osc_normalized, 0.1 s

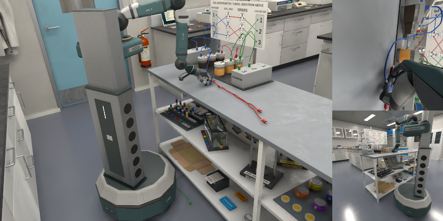R 398 -391 804, -3 -73 -68, 100 -5 0, 2, tips 18 34 106, 18 58 107, 6 44 67. Base. Camera -1040 -1136 1437, 71 55 -44, 58 -81 -8

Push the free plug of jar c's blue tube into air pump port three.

[0.007, 0.009, 0.050, 0.011, -0.011, -0.005, 1.00, -0.003, -0.025, 0.016, -0.005, 0.021, 0.017, 0.000, 0.000, 0.000, 0.000, 0.000, 0.000]
